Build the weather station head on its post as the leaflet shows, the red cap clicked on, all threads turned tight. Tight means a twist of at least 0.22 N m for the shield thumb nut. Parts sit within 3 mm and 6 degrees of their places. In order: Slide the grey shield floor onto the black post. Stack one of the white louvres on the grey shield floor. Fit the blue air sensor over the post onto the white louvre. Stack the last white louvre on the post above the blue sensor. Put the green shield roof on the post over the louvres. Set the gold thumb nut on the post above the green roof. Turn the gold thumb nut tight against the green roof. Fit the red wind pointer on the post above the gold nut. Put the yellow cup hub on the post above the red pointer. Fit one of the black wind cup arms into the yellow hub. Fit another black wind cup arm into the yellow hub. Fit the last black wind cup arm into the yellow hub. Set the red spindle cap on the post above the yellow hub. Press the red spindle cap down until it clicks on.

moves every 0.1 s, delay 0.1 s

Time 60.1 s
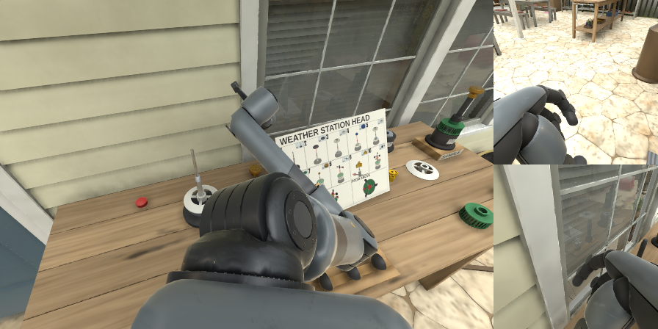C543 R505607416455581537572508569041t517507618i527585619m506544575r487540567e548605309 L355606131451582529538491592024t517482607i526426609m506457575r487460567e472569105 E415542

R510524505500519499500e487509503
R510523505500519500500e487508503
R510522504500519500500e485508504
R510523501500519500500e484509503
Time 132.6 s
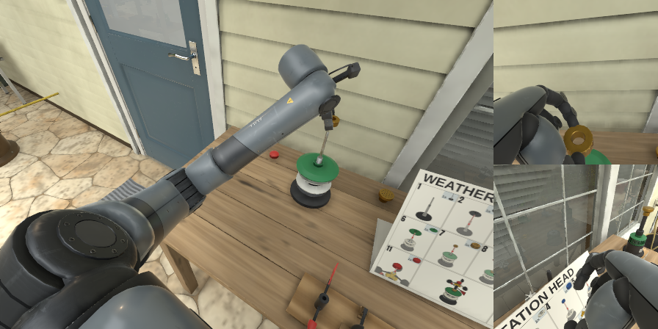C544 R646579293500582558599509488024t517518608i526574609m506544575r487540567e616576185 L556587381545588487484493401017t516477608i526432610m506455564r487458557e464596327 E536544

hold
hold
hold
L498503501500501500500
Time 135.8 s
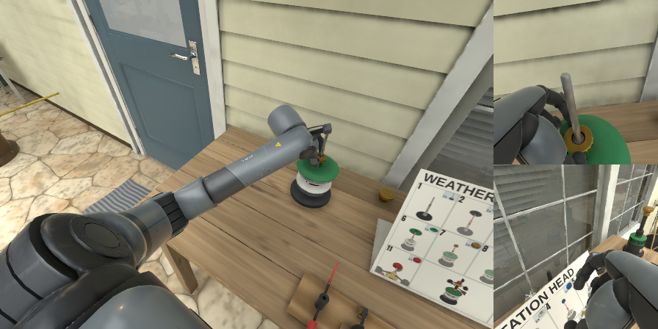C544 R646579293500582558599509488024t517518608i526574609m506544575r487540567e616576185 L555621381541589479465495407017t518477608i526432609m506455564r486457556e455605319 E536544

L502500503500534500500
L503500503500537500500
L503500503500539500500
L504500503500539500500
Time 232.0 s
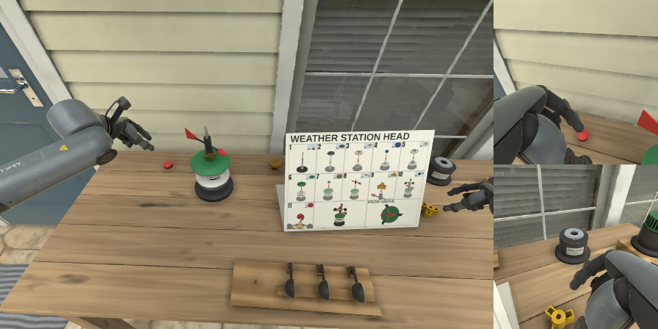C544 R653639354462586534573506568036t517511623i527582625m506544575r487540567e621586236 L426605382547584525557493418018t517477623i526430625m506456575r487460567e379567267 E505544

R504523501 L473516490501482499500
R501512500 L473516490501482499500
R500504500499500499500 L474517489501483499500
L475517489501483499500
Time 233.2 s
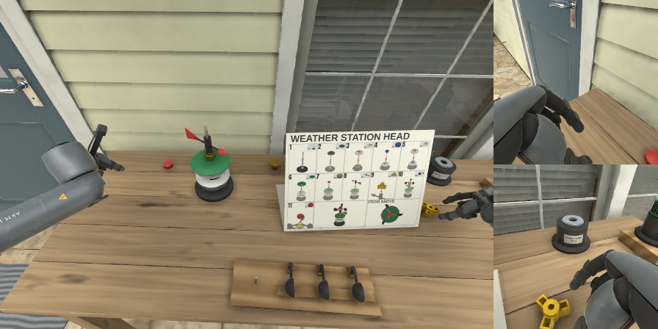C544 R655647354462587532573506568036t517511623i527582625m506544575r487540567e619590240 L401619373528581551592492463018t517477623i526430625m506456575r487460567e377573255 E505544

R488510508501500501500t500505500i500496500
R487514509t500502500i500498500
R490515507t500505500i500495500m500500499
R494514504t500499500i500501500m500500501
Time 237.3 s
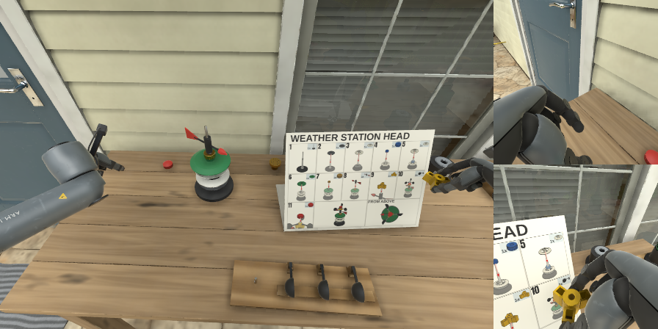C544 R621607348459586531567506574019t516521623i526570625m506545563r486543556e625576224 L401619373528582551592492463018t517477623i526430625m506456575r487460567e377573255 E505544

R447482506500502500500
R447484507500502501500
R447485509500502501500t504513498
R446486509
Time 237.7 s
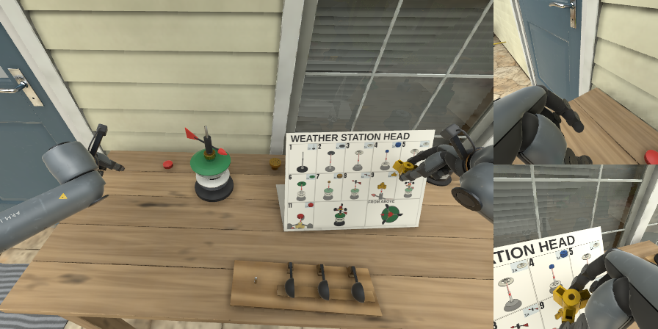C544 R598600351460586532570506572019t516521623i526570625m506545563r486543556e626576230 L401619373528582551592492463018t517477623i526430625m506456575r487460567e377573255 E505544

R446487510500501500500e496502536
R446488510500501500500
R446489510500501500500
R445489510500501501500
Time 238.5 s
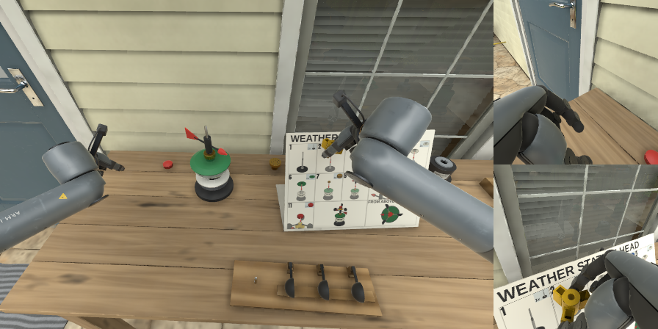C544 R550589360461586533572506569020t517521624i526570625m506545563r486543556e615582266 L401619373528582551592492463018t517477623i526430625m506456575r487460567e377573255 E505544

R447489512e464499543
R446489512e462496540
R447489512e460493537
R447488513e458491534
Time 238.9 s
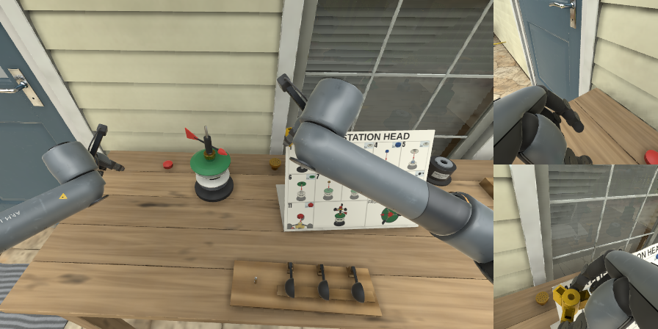C544 R527585365461586533572506569020t517521624i526570625m506545563r486543556e599581284 L401619373528582551592492463018t517477623i526430625m506456575r487460567e377574255 E505544

R447488514e458489530
R448488515e456486527
R449488516e455484523
R449489516e454484519
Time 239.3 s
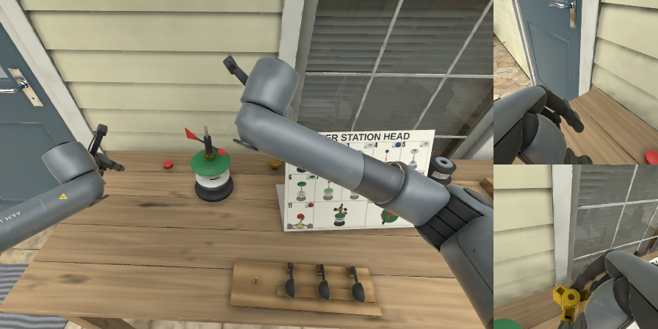C544 R507580371461586533572507569020t517521624i526570625m506545563r486543556e581576298 L401619373528582551592492463018t517477623i526430625m506456575r487460567e377574255 E505544

R449490518e453481516
R450492519t501514497i499487496e452480512
R455496519e457477509
R462502518e467477505
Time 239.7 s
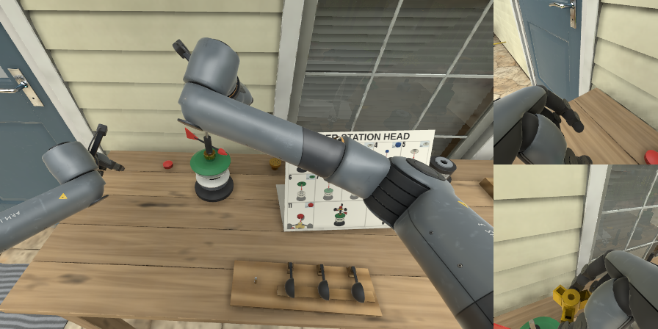C544 R482576379461586532572507569020t517521624i526570625m506545563r486543556e560568305 L401619373528582551592492463018t517477623i526430625m506456575r487460567e377574255 E505544

R474510515501501501500e475486502
R484516510e483497500
R492521506
R498521502
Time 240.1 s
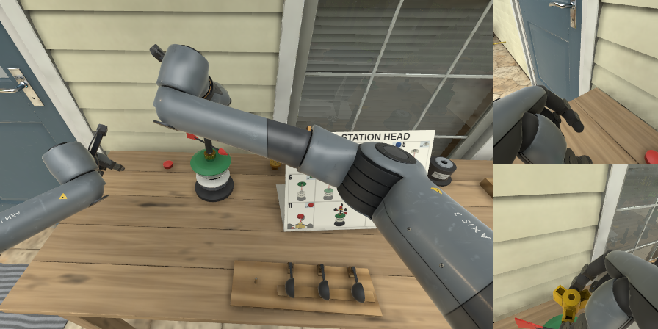C544 R471581384461586533572507569020t516521623i526570625m506545563r486543556e548561306 L401619373528582551592491463018t517477623i526430625m506456575r487460567e377573255 E505544

R500513500
R501504500
hold
hold
hold
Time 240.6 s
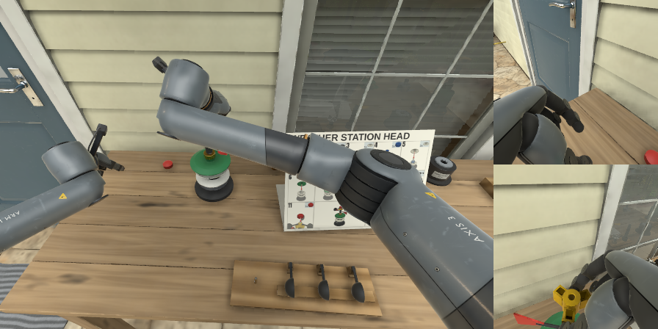C544 R470586385461586533572507569020t516521623i526570625m506545563r486543556e548564306 L401619373528582551592491463018t517477623i526430625m506456575r487460567e377573255 E505544

R500503501499501501500t504513498
R500505501498501501500
R500505501
R501504501499500500500
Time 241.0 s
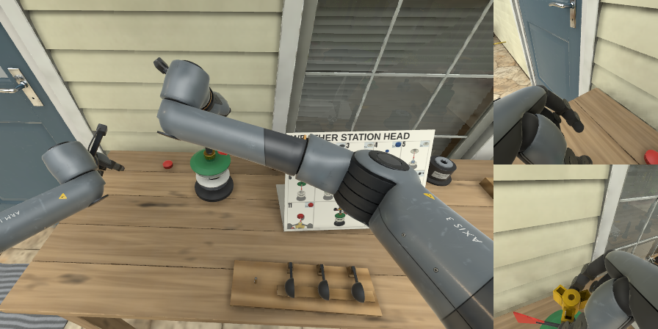C544 R470587385460586532573508568020t517521624i526570625m506545563r486543556e547564306 L401619373528582551592491463018t517477623i526430625m506456575r487460567e377573255 E505544

R501503500
hold
hold
hold
R500501500500497500500
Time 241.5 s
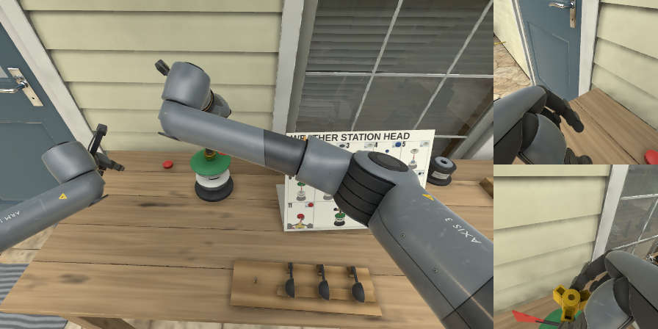C544 R471588385460586531573509568020t517521624i526569625m506545563r486543556e547565306 L401619373528582551592491463018t517477623i526430625m506456575r487460567e377573255 E505544

R500503500501495500500
R501504500
R501504500500499501500t501514497
R500504499
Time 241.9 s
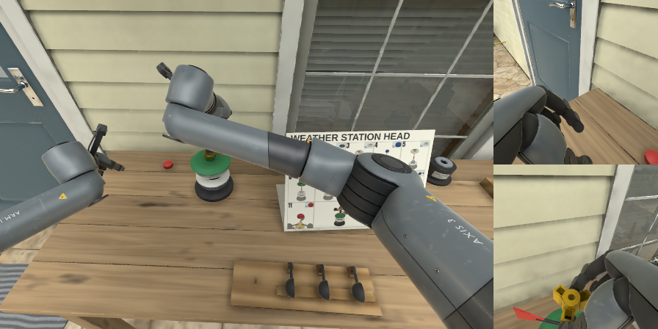C544 R471589385459586530570508571020t517521624i526569625m506545563r486543556e549566306 L401619373528582551592491463018t517477623i526430625m506456575r487460567e377573255 E505544

R500504499
hold
hold
hold
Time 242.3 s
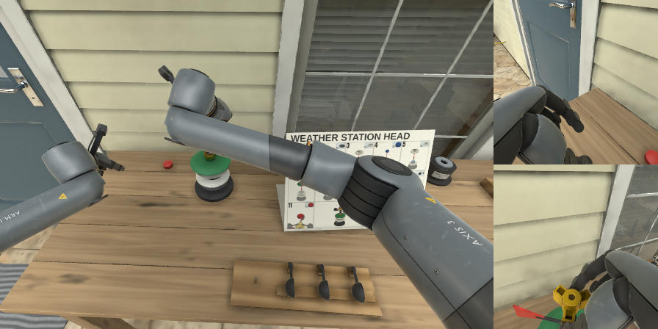C544 R471591385458586530569509571020t516521623i526570625m506545563r486543556e549567305 L401619373528582551592491463018t517477623i526430625m506456575r487460567e377573255 E505544

R500505500
R500511500
R500514500
R500512500
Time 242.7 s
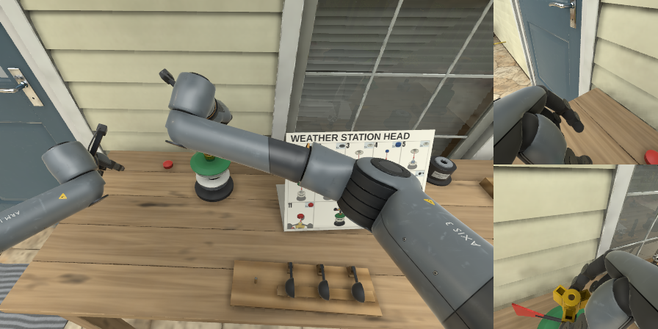C544 R471593385458586530570509571020t516521623i526570625m506545563r486543556e549568305 L401619373528582551592491463018t517477623i526430625m506456575r487460567e377573255 E505544

R500509499
R500507499
R500505500
R500505500
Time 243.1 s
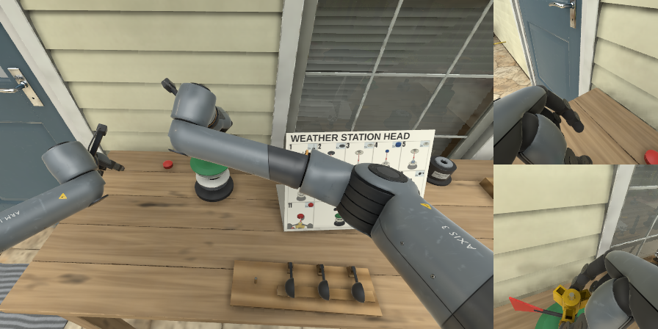C544 R470598385458586530569509571020t516521623i526570625m506545563r486543556e549570304 L401619373528582551592491463018t517477623i526430625m506456575r487460567e377573255 E505544

Rt504513498
hold
hold
Rt501507499i499493499 Lt500496500i499504500
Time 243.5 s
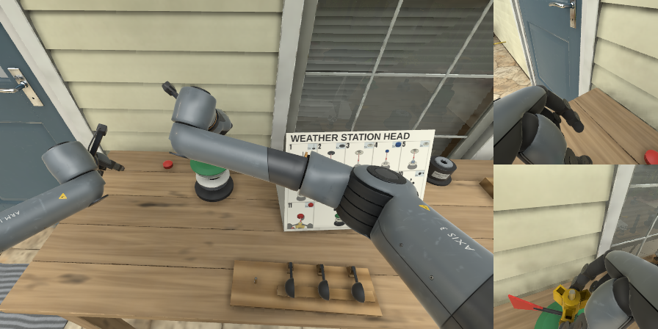C544 R470599385458586530569509571020t517521624i526570625m506545563r486543556e549571304 L401619373528582551592491463018t517477623i526430625m506456575r487460567e377573255 E505544

Rt499500500i500500501
Rt499499500i500501500 Li499504500
Rt499498500i500501500 Lt500499500
Rt500498500i500502499 Lt501494499i500507498m500500498r500500499
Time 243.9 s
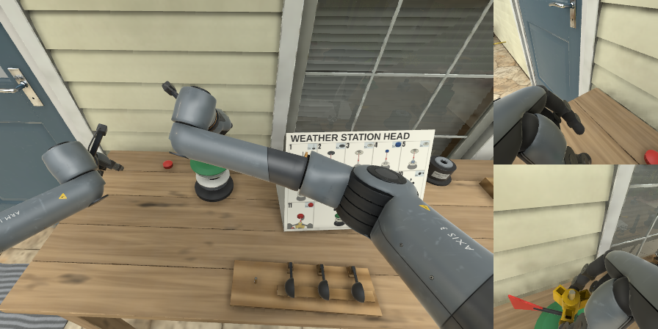C544 R470599385458586530569509571022t516520624i526571626m506545563r486543556e549571304 L401619373528582551592491463012t517474623i525434625m506456575r487460567e377573255 E505544

Rt500497500i500502500 Lt500501500i500501500m500501500r500500501
Rt501495500i501506500m500499504r500498504 Lt501494499i500506499m500500499r500500499
Rm500500506r500497506 Lt500502501i500497501m500500501r500500501
Rm500500506r500498507 Lt500496499i500503499r500500499
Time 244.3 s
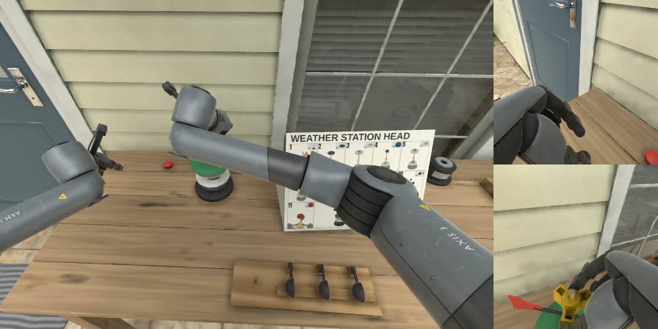C544 R470599385458586530569509571026t516517624i526574625m506545564r486543557e549571304 L401619373528582551592491463008t517471623i525437624m506457574r487460567e377573255 E505544

Rt500499500i500502500m500500506r500499506 Lt499503501i500496501r500500501
Rm500500505r500500505
Rm500499505 Lt500503501
hold
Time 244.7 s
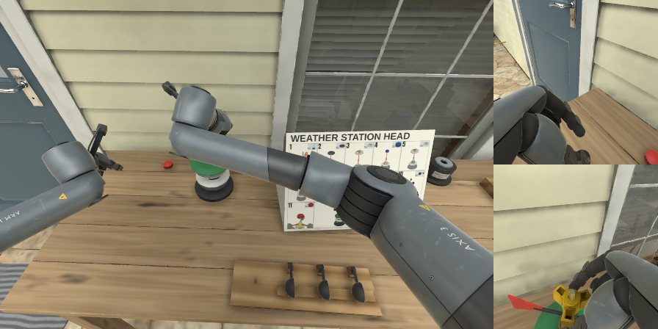C544 R470599385458586530569509571031t517514624i526578625m506544572r487540565e549571304 L401619373528582551592491463009t517471623i525436625m506456575r487460567e377573255 E505544

hold
R501499500
hold
R502494498 L507500497499504501500
R504485495e507492503 L519502492497510503500
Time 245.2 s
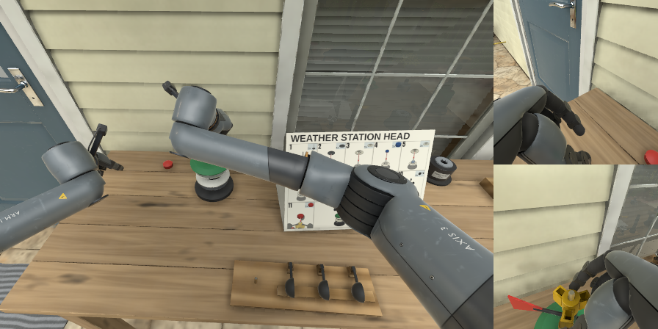C544 R471599385458586530569509571031t517514624i526578625m506543575r487540566e549571304 L401619373528582551592491463010t517472624i525435625m506456575r487460567e377573255 E505544

R510479489 L529504488496514505500
R518478481 L533504487496516505500
R526480476 L536504487496517505500
R534480474500501500500 L537504488496517506500e500495505
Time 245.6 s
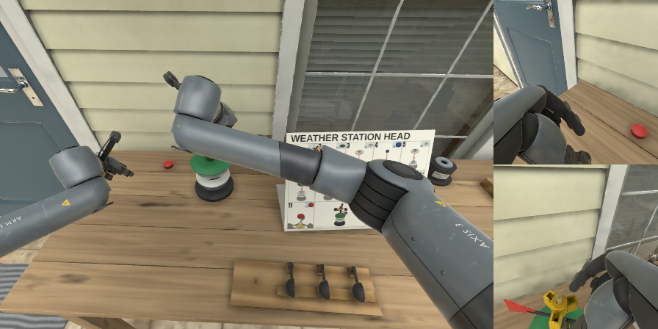C544 R475591381458586530569509571031t517514624i526578625m506543575r487540566e556569305 L412621369532586541584495446010t517472624i525435625m506456575r487460567e377572255 E505544

R541482477500502500500 L537504488496517506500
R547486482500502500500 L538503487496518506500
R550489486500502500500e542505488 L539503487497518506500
R552491488e545504484 L538503487498517506500
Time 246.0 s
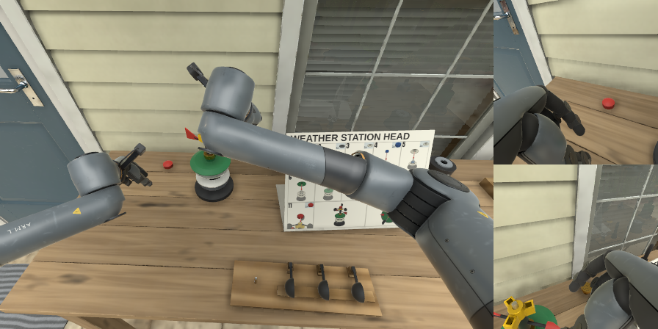C544 R489584372458585532571509570031t517514624i526578625m506543575r487540566e572572302 L426623364532590529570498429010t517472624i525435625m506456575r487460567e377571257 E505544

R553492490500501501500e543504481 L538503487498517506500
R553492490e542504478 L539502487498517506500
R553492490500501500500e540502476 L539502487499517506500
R552492489500502500500e537501474 L539502487500517506500
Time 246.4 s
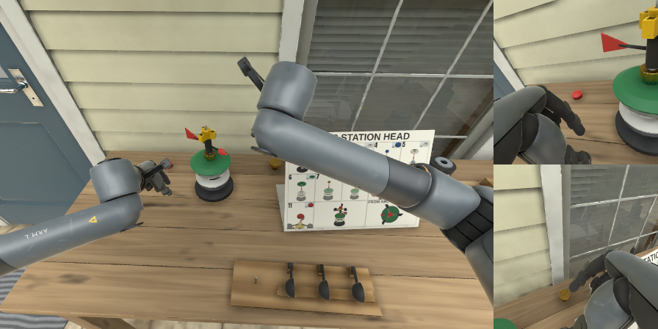C544 R514579367458584533572509569031t517514624i526578625m506543575r487540566e591574294 L445624357529594517547501412010t517472624i525435625m506456575r487460567e379573261 E505544

R551492489500503500500e536500471 L538502486500517507500
R551492489500503500500e533498470 L537502486500517507500
R551493488500503500500e532497467 L538502486500517506500
R552493487500504500500 L537502486501517506500
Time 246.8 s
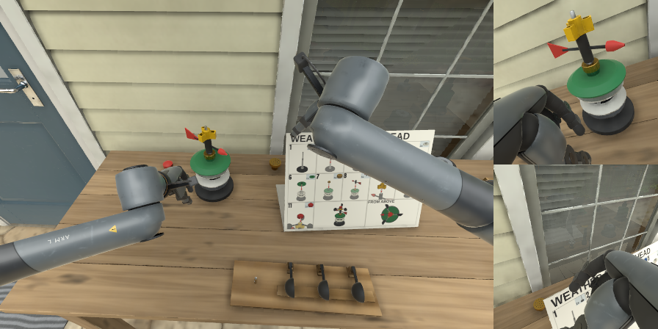C544 R534576363459584535574509567031t517514624i526578625m506543575r487540566e606574282 L459625351523597511526504404010t517472624i525435625m506456575r487460567e382578267 E505544

R551492487500504501500 L536502485502517506500
R551492487500504501500 L536502484502517506500
R551493486500505500500 L536502484502517506500e513507517
R551493486500505500500 L535502484503517506500e513506517
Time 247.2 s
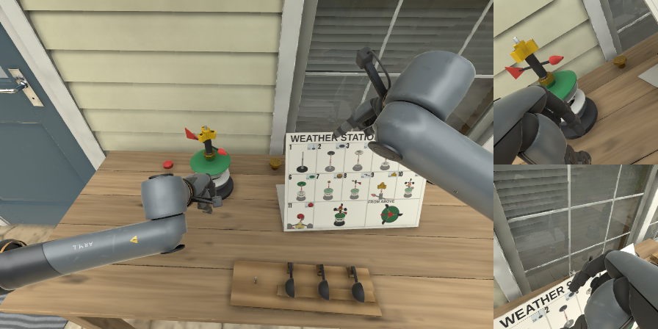C544 R560573356460583538578509562031t517514624i526578625m506543575r487540566e618572266 L477626344515599508497508400010t517472624i525435625m506456575r487460567e388583274 E505544

R550493486500505500500 L534502484504517506500e514507515
R550493486500505500500 L534502483504517506500
R550493485501506500500 L533502482504517505500
R550493485501506500500 L532503482504517505500
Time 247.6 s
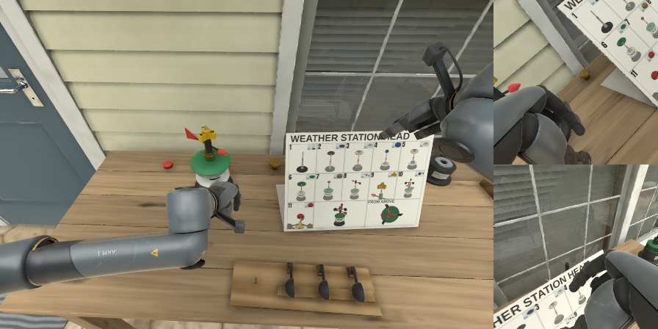C544 R579570351462583541582509557031t517514624i526578625m506543575r487540566e625570249 L490627338508599510474512404010t517472624i525435625m506456575r487460567e394586281 E505544

R550493485500505500500 L532502481505517505500
R551493485500505500500 L532502480505517504500
R550493484500505500500 L531502480505517504500e516504513
R550492483500505500500 L530502480506517504500e517502514
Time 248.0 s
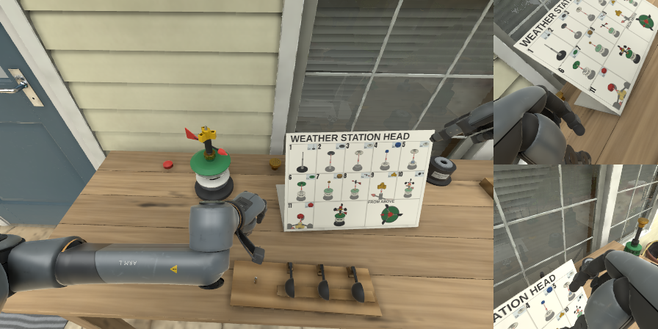C544 R602567345465582545586510550031t517514624i526578625m506543575r487540566e626574236 L504628330503599515449515415010t517472624i525435625m506456575r487460567e401590286 E505544

R549491483500505500500 L529501479506516503500
R549492483500505500500 L528502479506516503500
R549492483501504500500 L525504481507517503500
R548491483501504500500 L522507482507517502500
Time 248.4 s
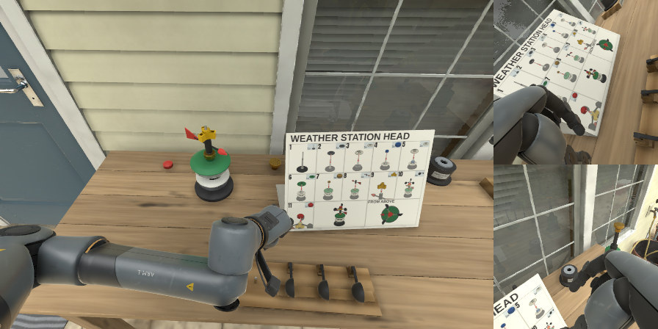C544 R626563336468582548590510543031t517514624i526578625m506543575r487540566e625578230 L519629320503597525427519434010t517472624i525435625m506456575r487460567e409591291 E505544

R543492485500504499500 L517510484507517501500
R535493488500503499500 L513513488507517501500
R523495492500502500500 L508517492506514501500e499498501
R510498497 L505519495503510500500
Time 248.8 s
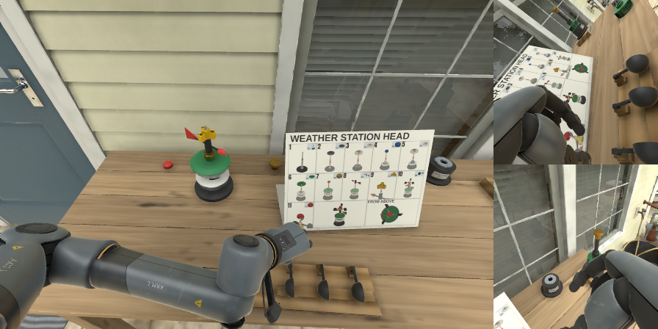C544 R645560330470582550592509539031t517514624i526578625m506543575r487540566e624579228 L527633314507594535412522458010t517472624i525435625m506456575r487460567e412592293 E505544

L502516498502506500500
L500508499
hold
hold
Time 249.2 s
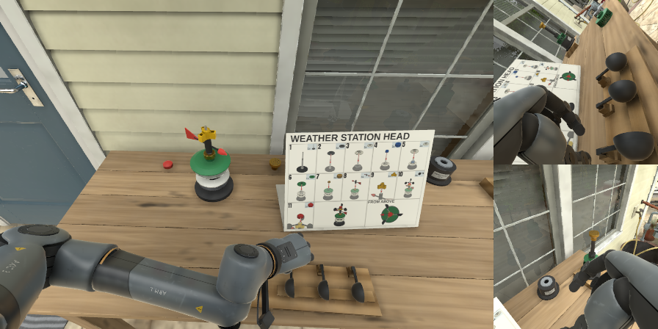C544 R648560329471581550592510538031t517514624i526578625m506543575r487540566e625579228 L529639312510592538408523468010t517472624i525435625m506456575r487460567e412593292 E505544

hold
L499510494499500499500t500498500i500502500
L498519488t500492498i499507498m500500499r500500498
L498520488t500497500i500502500m500500501r500500499
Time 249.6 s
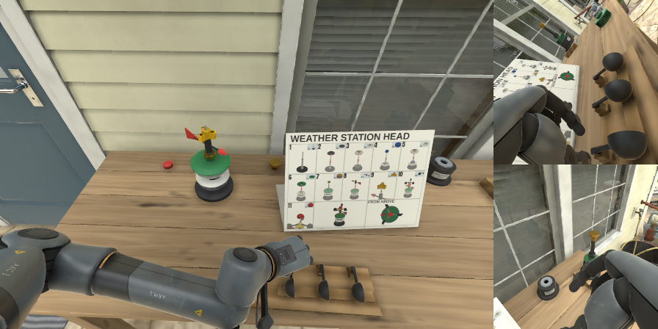C544 R648560329471581550592510538031t517514624i526578625m506543575r487540566e624579227 L529640312511592537408524468010t517472624i525435625m506456575r487460567e411594291 E505544

L499516493t501492498i500507498m500500498r500500498
L500510497t500502501i500498501m500500501r500500501
hold
Lm500500501
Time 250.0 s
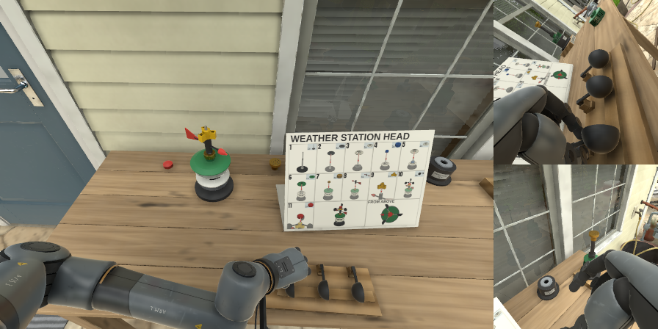C544 R648560329471581550592510538031t517514624i526578625m506543575r487540566e625579228 L528647308511592537409524467000t517466622i525441624m506456574r487460566e411598287 E505544

hold
Lt500497500i500502500
Lt500495500i500505500
Lt500495500
Lt500495500i500505500
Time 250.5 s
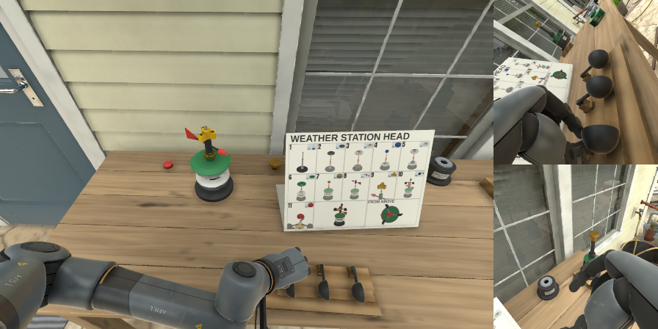C544 R648560329471581550592510538031t517514624i526578625m506543575r487540566e625579228 L528647308511592537409524467001t517466624i525441625m506456575r487460567e411598287 E505544

Lt500496500i500505500
Lt500496500i500505500
Lt500499499i500502499
Lt501495498i500505497m500500499r500500499
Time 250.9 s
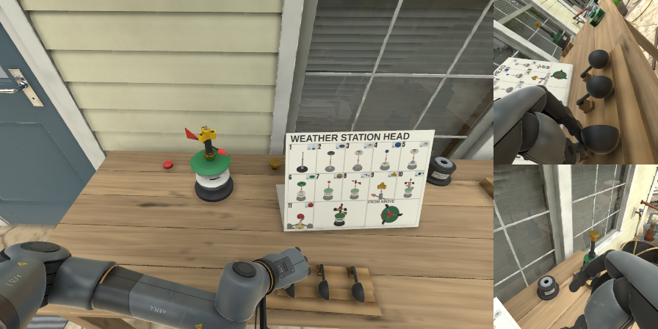C544 R648560329471581550592510538031t517514624i526578625m506543575r487540566e625579228 L528647308511592537409524467000t517463624i524444626m506456575r487460567e411598287 E505544

Lt501491497i499509496m500500497r500500497
Lt501489497i499510496
Lm500500497r500500497
Lt502491497m500500497r500500497
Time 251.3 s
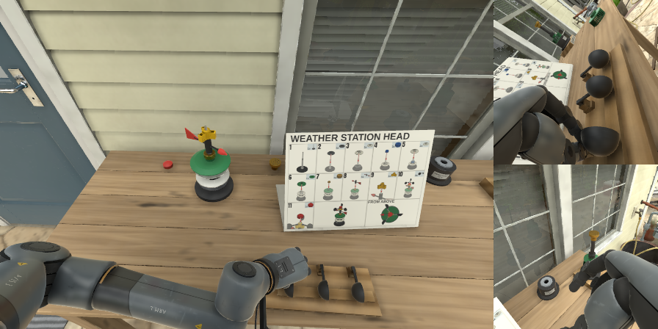C544 R648560329471581550592510538031t517514624i526578625m506543575r487540566e625579228 L528647308511592537409524467000t516461623i524445624m506456573r487460565e411598287 E505544

Lm500500497r500500497
Lm500500497r500500497
hold
L500499499t503491497m500500497r500500497
L500496499
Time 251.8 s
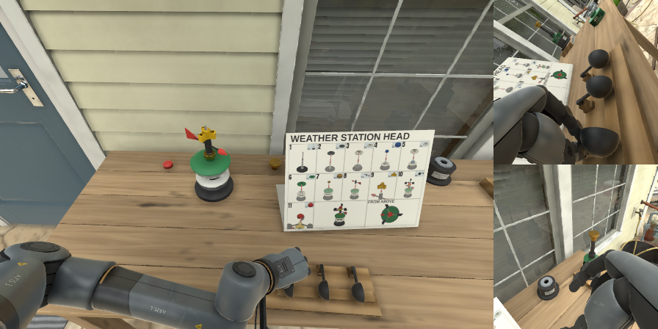C544 R648560329471581550592510538031t517514624i526578625m506543575r487540566e625579228 L528647308511592537409524467000t515461623i524445624m506456568r487460560e411598287 E505544

L500494500
L500491501m500500497r500499498
L500488500
L499481501500499500500e499491508
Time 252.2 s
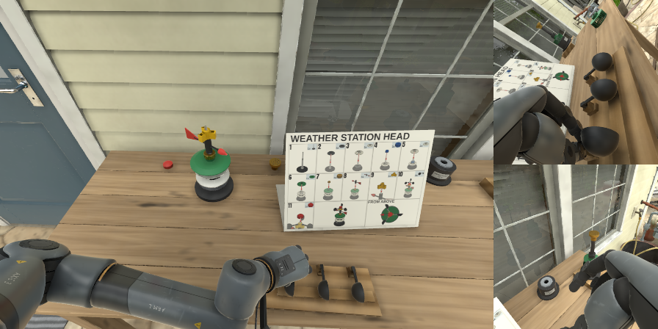C544 R648560329471581550592510538031t517514624i526578625m506543575r487540566e625579228 L528644308511592537409524467000t516461623i524445624m506456565r487459557e411597288 E505544

L498473504500498500500t503491497m500499499r500498499e498487510
L494466511500494500500e497486510
L490463520500490500500e496485510
L484465529500488500500
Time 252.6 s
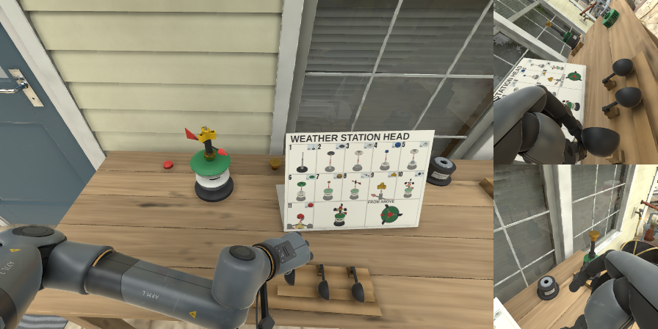C544 R648560329471581550592510538031t517514624i526578625m506543575r487540566e625579228 L526632311509592537411524462000t516461623i524445624m506455564r486457556e410593291 E505544

L480467535500488500500
L478469538500488500500
L477469539500486500500
L477469538500484500500e494480507
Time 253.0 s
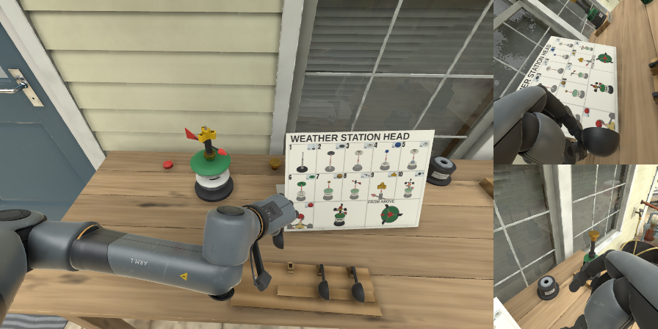C544 R648560329471581550592510538031t517514624i526578625m506543575r487540566e625579228 L517618327502593538419524446000t516461623i524445624m506455564r486457556e406585294 E505544

L477470537500483501500
L477471535500482501500
L479473533500481500500
L480475531501481500500
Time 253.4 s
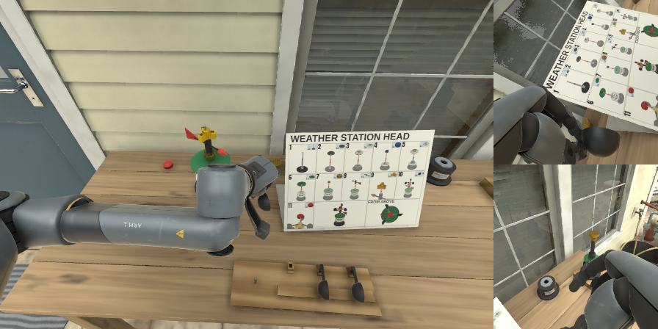C544 R648560329471581550592510538031t517514624i526578625m506543575r487540566e625579228 L507605342492593536436523427000t516461623i524445624m506455564r486457556e405577297 E505544

L482476529501481501500
L482479528500481501500
L483480529500481500500t504491497i499510496e510489511
L483481530500481500500
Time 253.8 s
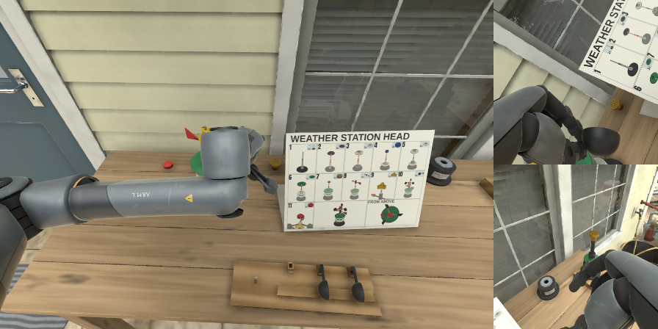C544 R648560329471581550592510538031t517514624i526578625m506543575r487540566e625579228 L499597354483593533456523413000t516461623i524445624m506455564r486457556e408574301 E505544

L482481531501481501500
L482482532501481501500
L482483533500482500500
L483482534500482500500
